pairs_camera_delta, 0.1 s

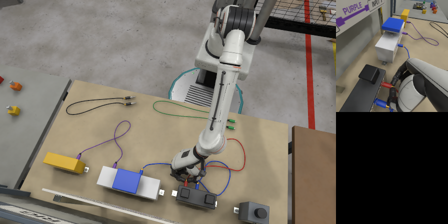R 86 316 983, 20 81 56, -91 -7 42, 0, tips 21 54 153, 26 79 155, 9 64 89, -15 60 80, -31 59 72. Base. Camera 1875, -1 -43 -90

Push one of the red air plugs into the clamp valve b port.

position x=+0 y=+5 z=-4 rotation rx=+0.0 ry=-0.5 rz=-1.0 grip=+1 thumb thumb_x=+6 thumb_y=+22 thumb_z=-11 index index_x=+5 index_y=-21 index_z=-12 middle middle_x=+0 middle_y=-1 middle_z=+0 ring ring_x=+0 ring_y=+0 ring_z=+0 little little_x=+1 little_y=+0 little_z=+1 | base forward=+0 left=+0 turn_left=+0.0
